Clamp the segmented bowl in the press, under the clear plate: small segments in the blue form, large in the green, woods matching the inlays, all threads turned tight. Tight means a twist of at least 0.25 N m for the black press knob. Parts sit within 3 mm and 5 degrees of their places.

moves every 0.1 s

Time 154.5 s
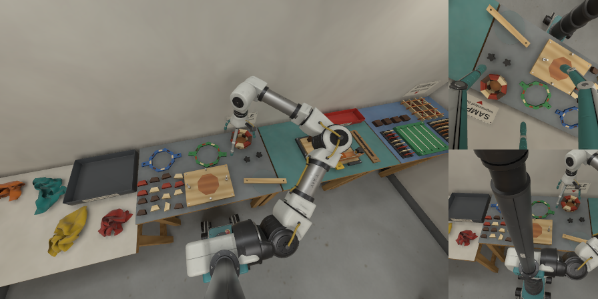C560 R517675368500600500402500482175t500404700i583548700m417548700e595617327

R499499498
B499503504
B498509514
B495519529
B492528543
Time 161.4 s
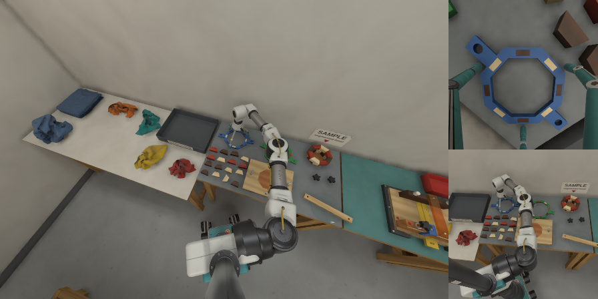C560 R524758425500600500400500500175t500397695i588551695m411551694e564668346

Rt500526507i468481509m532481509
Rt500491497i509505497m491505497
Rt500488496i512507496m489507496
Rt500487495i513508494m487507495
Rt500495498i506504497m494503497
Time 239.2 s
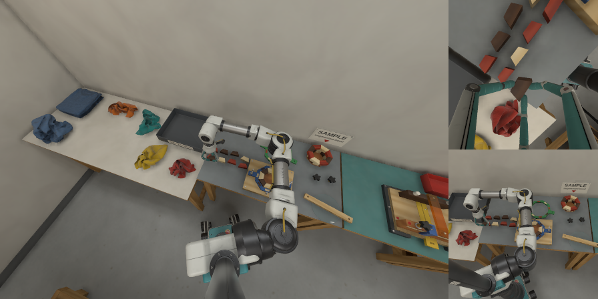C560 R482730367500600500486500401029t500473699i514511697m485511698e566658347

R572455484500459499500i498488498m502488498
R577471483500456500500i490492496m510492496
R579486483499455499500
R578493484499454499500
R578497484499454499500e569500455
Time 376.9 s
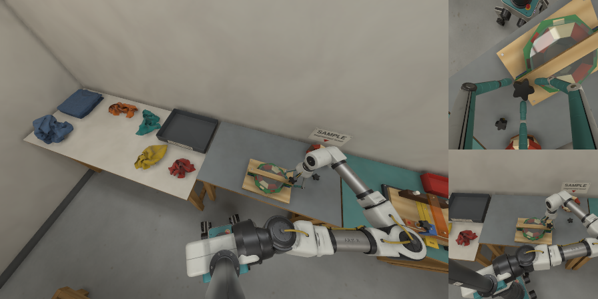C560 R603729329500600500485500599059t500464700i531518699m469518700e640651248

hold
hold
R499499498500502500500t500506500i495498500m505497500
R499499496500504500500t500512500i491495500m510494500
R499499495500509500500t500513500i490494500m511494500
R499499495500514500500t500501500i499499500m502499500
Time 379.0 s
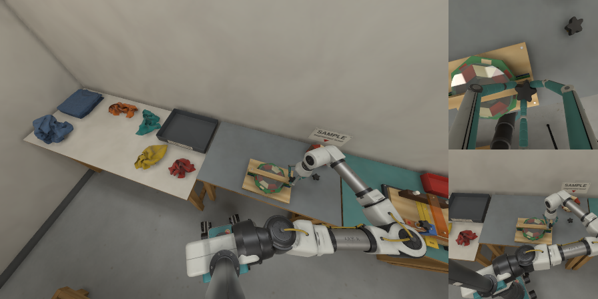C560 R603729330500600500535500406033t500477699i520511699m480513699e640650249

R503499500500574500500t500507498m508492497e500500497
R503499499500574500500
R502499498500574500500
R502499498500574500500e500500495
R502499497500574500500
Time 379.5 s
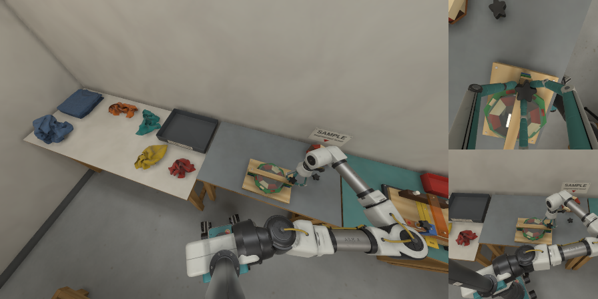C560 R604729330500600500433500426033t500477699i520511699m480513699e640649249

R501499497500574500500
R500499496500574500500e499499496
R500499496500574500500t500508498i492495498m509490497e499499496
R499499496500574500500t500507498i494496498m508491497e499500497
R498499496500574500500e500500495
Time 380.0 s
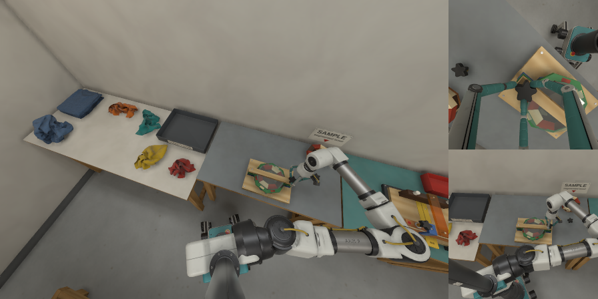C560 R605729328500600500403500525033t500477699i520511699m480513699e640649247

R498499497500571500500e500499496
R498499497500560500500m507491497
R498499498500546500500
R498499499500528500500t500509498i492496498m508490497
R499499499t500510497i490495497m509489496
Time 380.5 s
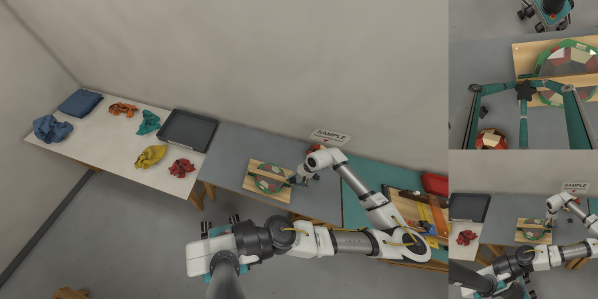C560 R604729328500600500443500582033t500477699i521511699m481512699e640648246

Rt500508498i494498498m507491497
Ri493497498
Rt500509498i491496498m508490497
Rt500510497i490495497m510489496
Rt500505499i495497499m505494499
R499498499t500499500i501500500m500501500
Ri501501500m499501500
Rt500498500i502501500m498501500
R499493499t500498500i502501500
R499484499t500497500i502501500m497501500
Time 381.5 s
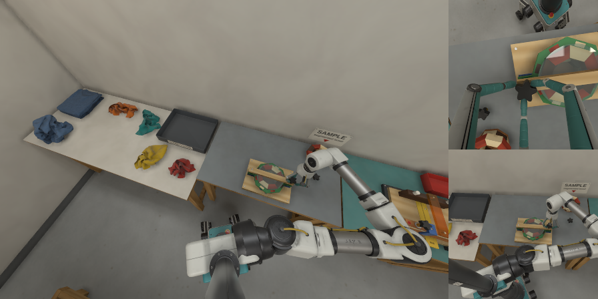C560 R604729327500600500446500584038t500475699i523512699m479514699e640648246

R501470500500498500500t500492500i508505500m491504500
R504458501500495500500t500487500i511508500m487506500e500503498
R515459505500486500500t500483500i514509500m485508500
R532473510500472500500
R548494514500458500500m494503500
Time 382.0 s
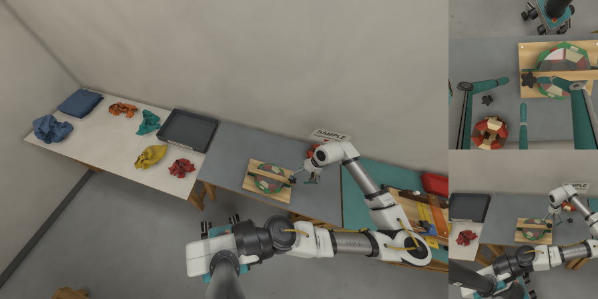C560 R609715329500600500434499575074t500456699i537521699m463522699e640648245

R560513518500447499500e500501501
R566528520500442499500i501501500e501505504
R570540521500438499500
R571549521501438499500
R568556520501440499500
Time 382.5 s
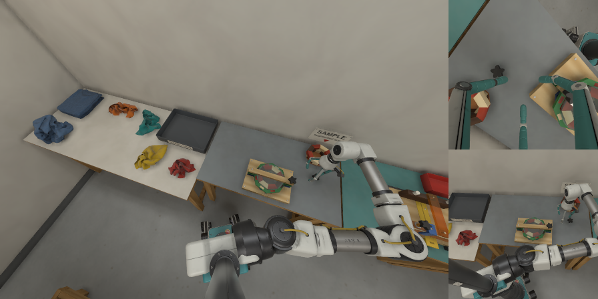C560 R637727338499600499400499501078t500455699i539523699m461523699e640650249

R559557517501447499500
R543551512501461498500
R526541507501475498500
R511526503
R503514500501495499500
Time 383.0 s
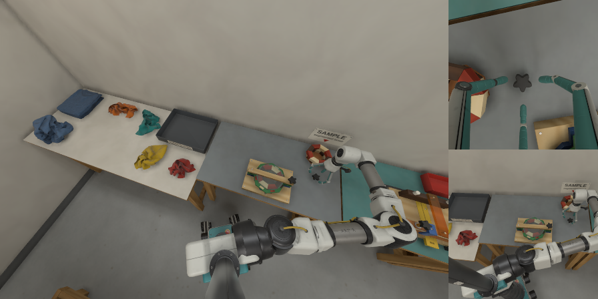C560 R655748343499600499414499449078t500455699i539523699m461523699e640652257

hold
hold
hold
R498509499t500501500i499500500m501499500e500505504
R498517499t500507500i494497500m506497500e500507507
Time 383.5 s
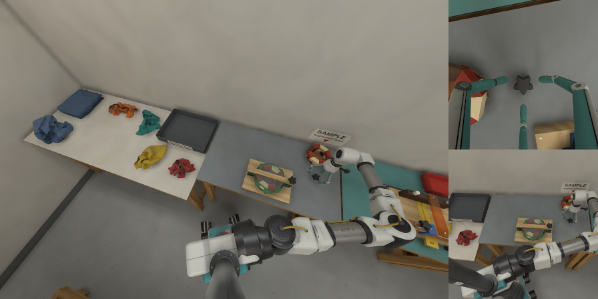C560 R655750343500600500414500448078t500455699i539523699m461523699e640652257

R498516499t500512500i490494500m510494500
Rt500512500i490494500m510494500
Rt500511500i490494500m510494500
R498499499t500511500i490494500m510494500
Rt500511500i490494500m510494500
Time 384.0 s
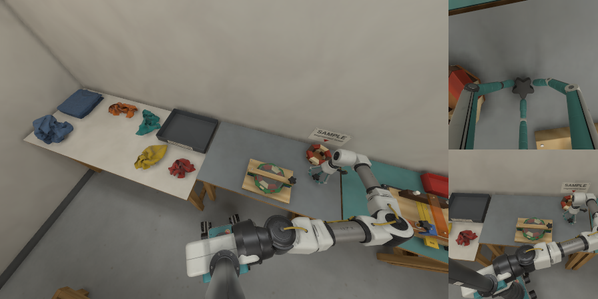C560 R655754343500600500414500448044t500472699i525515699m475514699e640653258

Rt500503499i496498499m504498499
Rt500508498i489494497m511494497
Rt500515495i479488492m520488492
R497495499500497500500t500520494i474485490m526485490
R492489500500491500500
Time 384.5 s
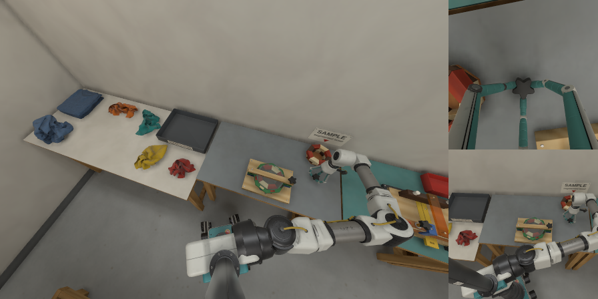C560 R655754343500600500415500448032t500478698i519511698m480511699e640653258

R482474501501478500500t500518494i477486491
R470459502501464500500
R459443502501450500500
R452434503500440500500i476487491e500498496
R448434503500435500500e500501501
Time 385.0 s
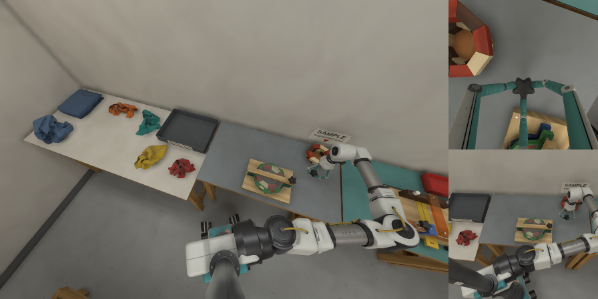C560 R642737344500600501455501411031t500479698i519511698m480512699e640651255

R448441504500434500500e500503506
R448457504500433500500
R447473504500433500500
R447487504500433500500
R447495504500433500500
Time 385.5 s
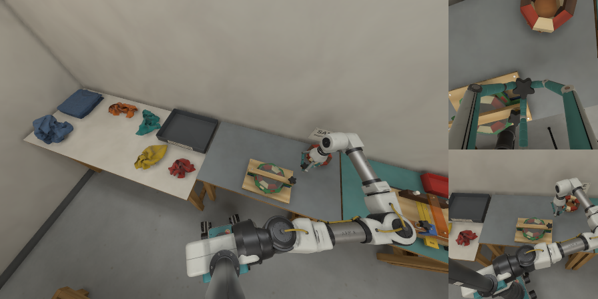C560 R620720347500600501550501413031t500479698i519511698m480512699e640652259

R447498504500433500500
R447498504500433500500
R447498504501433500500t500517495m525484490
R447499504501433500500
R448499503501433500500
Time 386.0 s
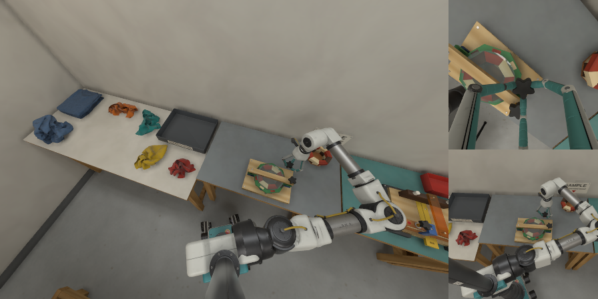C560 R598720349500600501600500495031t500479698i519511698m480512699e639653269

R447499503501433500500
R447499503501433500500
R447498504501433500500
R447498504501433500500
R447498504501433499500e487505538
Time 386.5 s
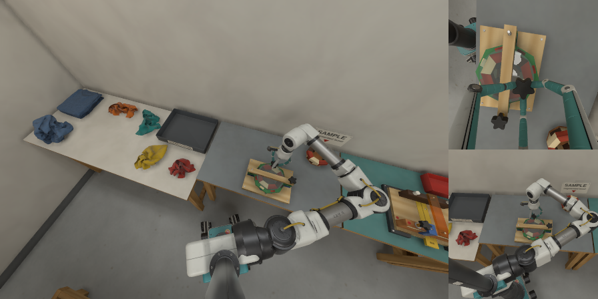C560 R576720351499600502558499581031t500479698i519511698m480511699e635656284

R447499504501433499500e486502538
R448498504501433499500
R449499504501434499500
R452499503501438499500
R461501502501450500500
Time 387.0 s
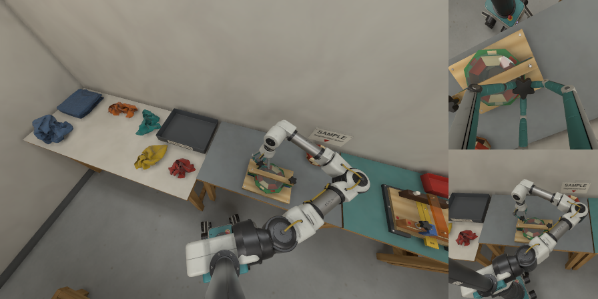C560 R554720353499600502465498594031t500479698i519511698m480511699e627657302

R471502501501463500500
R483505500501478500500
R491507499
R497506499
hold
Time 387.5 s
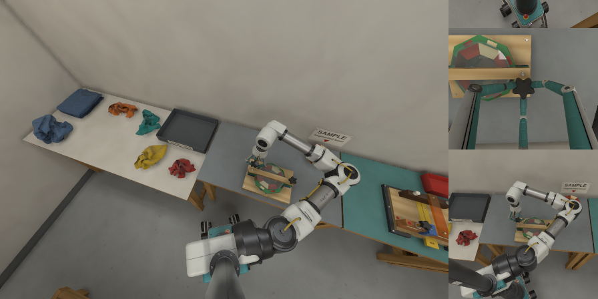C560 R547722354499600502435497576031t500479698i519511698m480511699e624659308

hold
R499499498500500500500
hold
hold
R498498496
R497498493
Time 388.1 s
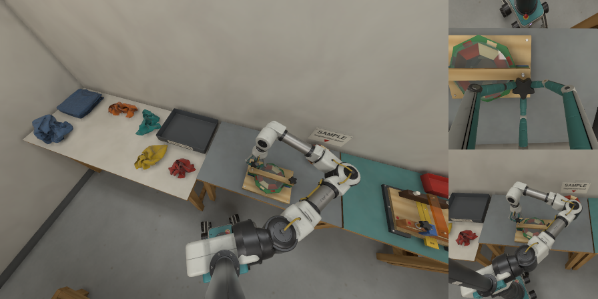C560 R547723354498600502435497576031t500479698i519511698m480511699e624659308

R496499488
R495500485
R495503488
R496505492
R498508496
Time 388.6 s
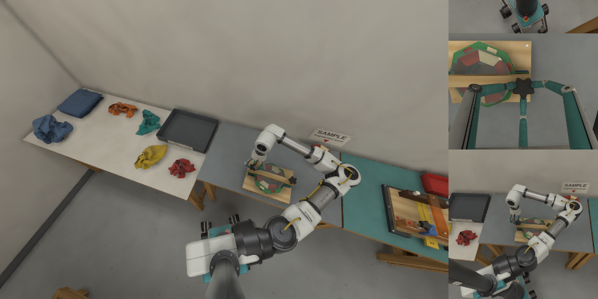C560 R545725350499600502435497576031t500479698i519511698m480511699e625659307

R499510498
R499508499
R499506499
hold
hold
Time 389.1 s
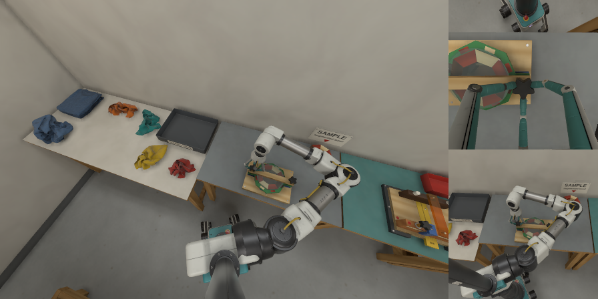C560 R545728349498600502435497576031t500479698i519511698m480511699e625660307

hold
R499498498
hold
Rt500516495i476487490m526483489
R499498498500505500500
R499498498499515500500
R500498498498531499500e499497501
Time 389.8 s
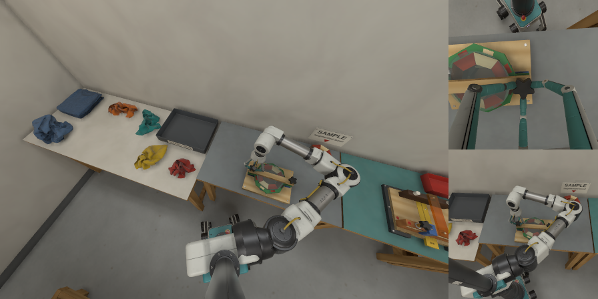C560 R545728349499600502443498582031t500479698i519511698m480511699e624660307

R500498498498548499500
R501498497499561499500
R501498497499568500500
R500498496500570500500
R500498496500570500500
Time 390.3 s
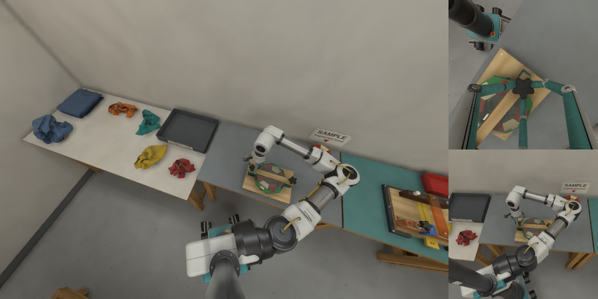C560 R546728349500600500520500598031t500479698i519511698m480511699e624660308

R499498495500570500500e502498496
R499498495500570500500
R498498496500570500500
R497499496500570500500
R497498496500570500500
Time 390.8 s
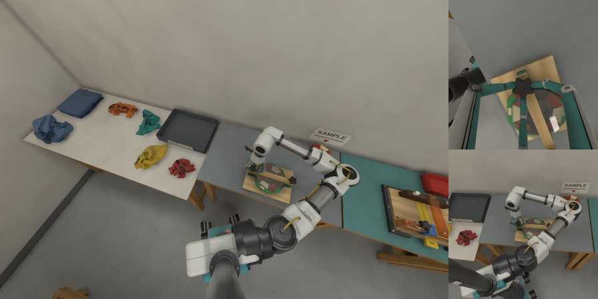C560 R546728348500600500597500523031t500478698i519511698m480511698e624661308

R496498497500570500500
R496499497500570500500e502498498
R496499498501570500500
R496498498501570500500t499517495i475489491m525484489
R496499499500570500500
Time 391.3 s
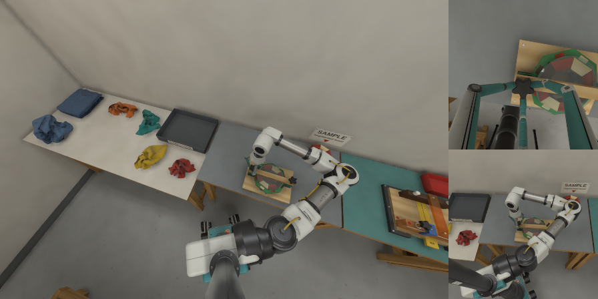C560 R545728347500600500570500428031t500478698i519511698m480511698e624660308

R496499500500570500500
R496499501500570500500
R497499501500570500500e501499499
R497499501500571500500
R498499502500571500500
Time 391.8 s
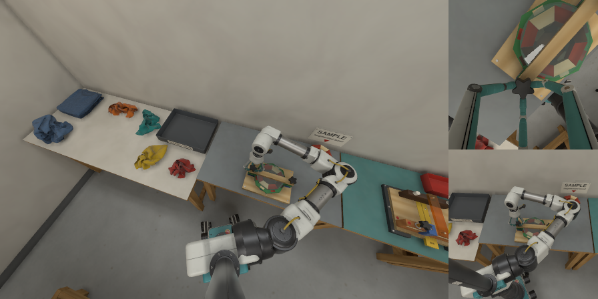C560 R544728348500600500473500404031t500478698i519511698m480511698e623661310

R499499502500570500500
R499499502500570500500
R500499501500570500500
R501499501500570500500e503497496
R501499501500570500500
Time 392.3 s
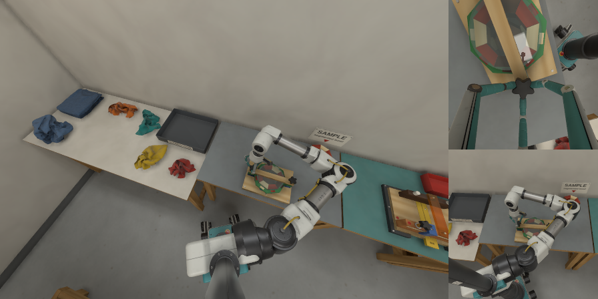C560 R544728349500600500404500474031t500478698i519511698m480511698e623661310

R501499500500563500500
R501499500500551500500
R500499499500535500500
R500499499500519500500
hold
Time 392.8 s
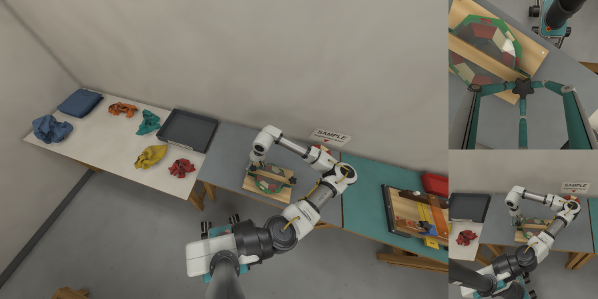C560 R545728350500600500405500533031t500478698i519511698m480511698e623661309

hold
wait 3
R499499497t499512497i482491494m520488493
R499499496500499499500t500504499i494497498m507496498
R500499495t500499500i501500500m499500500
R500499494500498500500t500499500i501500500m499500500
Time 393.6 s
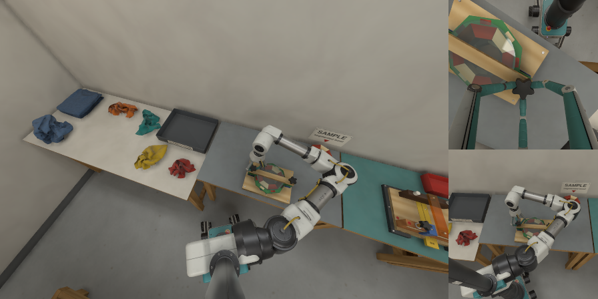C560 R545728349500600500405500532034t500477698i519513698m478512699e623661309

R500499494500497500500t500498500i502500500m499500500
R499499495500494500500t500497500i503500500m499500500
R499499496500484500500t500494500i508501500m497502499
R499499497500472500500t500488501i514503501m494505500
R499499498500455500500t500491501i514503501m493506500
